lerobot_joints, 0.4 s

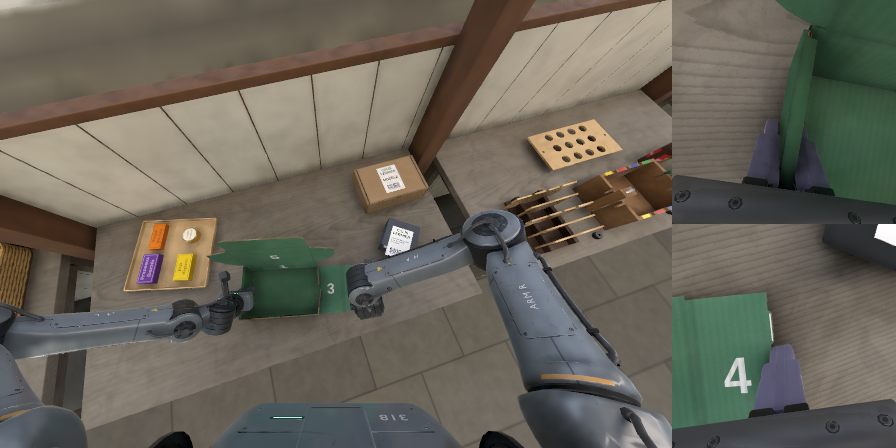R joints 67 14 -124 109 -73 -54 3, 308 -110 35, 36 -13 -93, 13 -97 19, 0. L joints 62 66 -133 122 2 -52 -72, 284 306 28, 40 3 -92, 6 -100 0, 14. Torso joints 774. Base. Head 0 69. Camera 216 0 842, 36 0 -93, 0 -100 0
{"right_j1.pos": 66.8, "right_j2.pos": 13.9, "right_j3.pos": -123.5, "right_j4.pos": 109.3, "right_j5.pos": -73.3, "right_j6.pos": -53.6, "right_j7.pos": 3.2, "right_grip.pos": 0, "left_j1.pos": 62.3, "left_j2.pos": 65.9, "left_j3.pos": -133.3, "left_j4.pos": 121.7, "left_j5.pos": 2.0, "left_j6.pos": -51.7, "left_j7.pos": -72.1, "left_grip.pos": 15, "t1.pos": 774.4, "forward.pos": 0.0, "left.pos": 0.0, "turn_left.pos": 0.0, "pan.pos": 0.0, "tilt.pos": 68.8}

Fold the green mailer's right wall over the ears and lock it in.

{"right_j1.pos": 69.0, "right_j2.pos": 20.5, "right_j3.pos": -123.0, "right_j4.pos": 118.8, "right_j5.pos": -63.0, "right_j6.pos": -59.8, "right_j7.pos": 6.8, "right_grip.pos": 43, "left_j1.pos": 62.1, "left_j2.pos": 65.6, "left_j3.pos": -133.3, "left_j4.pos": 121.7, "left_j5.pos": 3.0, "left_j6.pos": -51.9, "left_j7.pos": -72.5, "left_grip.pos": 12, "t1.pos": 774.3, "forward.pos": 0.0, "left.pos": -0.1, "turn_left.pos": 0.0, "pan.pos": 0.0, "tilt.pos": 68.7}
